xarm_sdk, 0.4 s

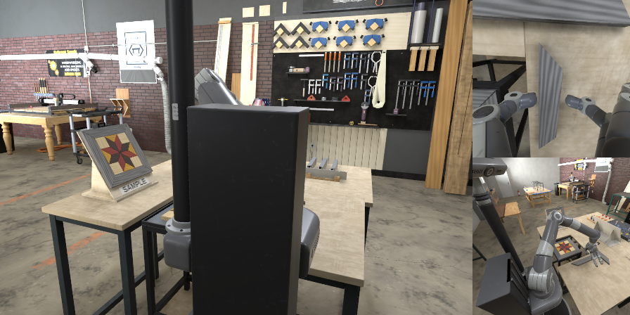R 601 171 50, 0 -7 -100, 2 -100 7, 48, tips 0 -37 159, 30 125 157, 0 35 161, -30 125 157. Base. Camera -599 -188 543, 90 38 -24, 39 -92 1
arm.set_servo_cartesian([601.3, 170.7, 50.0, 175.8, 0.1, 0.9])
arm.set_gripper_position(269)
arm.move_thumb(0.0, -36.7, 158.6)
arm.move_index(30.3, 125.0, 156.8)
arm.move_middle(0.0, 34.7, 160.7)
arm.move_ring(-30.3, 124.5, 157.0)
base.move(0.0, 0.0, 0.0)

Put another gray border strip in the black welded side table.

arm.set_servo_cartesian([562.2, 170.0, 38.7, 175.8, 0.0, 0.9])
arm.set_gripper_position(272)
arm.move_thumb(0.0, -37.1, 158.7)
arm.move_index(30.3, 124.6, 156.4)
arm.move_middle(0.0, 35.0, 160.8)
arm.move_ring(-30.3, 124.8, 156.8)
